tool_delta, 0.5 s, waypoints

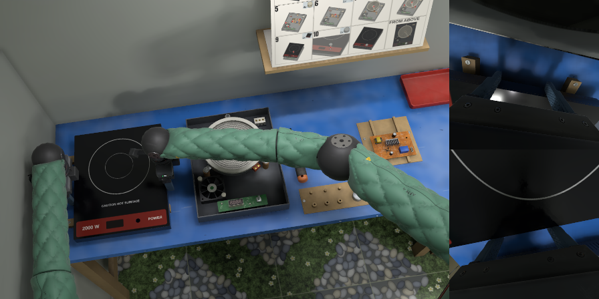R -241 1382 637, 1 100 0, -14 0 99, 90. L -546 1381 595, -1 100 0, -14 -1 99, 90. Base. Camera 1415, -4 89 46, 100 5 0

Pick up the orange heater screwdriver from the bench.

R489498448500501499499 L502501452500499499499 B500500500
